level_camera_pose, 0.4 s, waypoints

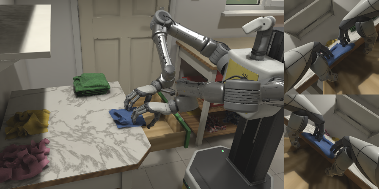R -3 664 1035, -44 85 -29, -72 -53 -46, 66, tips 12 10 134, 25 93 136, 7 92 135, -11 92 131. L 31 663 935, -52 85 -4, 85 52 7, 66, tips 12 -10 134, 25 -92 135, 6 -92 135, -11 -92 131. Base. Camera 1457, 2 49 87, 100 -5 0
R499666509456585471428447454066t500500500i500500500m500500500r500500500 L508666484448585496585552507066t500500500i500500500m500500500r500500500 B500500500

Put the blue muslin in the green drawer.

R498664506455584471429446454053t501507500i500493500m500492500r500493500 L506664481446584497584554507057t501494500i500506500m500505500r500506500
